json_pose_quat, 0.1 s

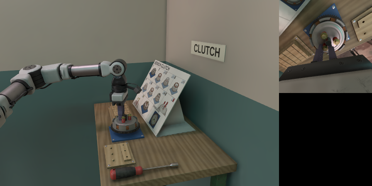R 759 78 74, 1 0 -100, -67 -74 -1, 17. Base. Camera 345 -682 464, 53 79 -31, 82 -57 -2
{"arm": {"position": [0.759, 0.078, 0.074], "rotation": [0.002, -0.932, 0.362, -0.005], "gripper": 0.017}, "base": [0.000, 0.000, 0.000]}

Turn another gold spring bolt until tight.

{"arm": {"position": [0.759, 0.079, 0.057], "rotation": [0.002, -0.855, 0.518, 0.000], "gripper": 0.000}}
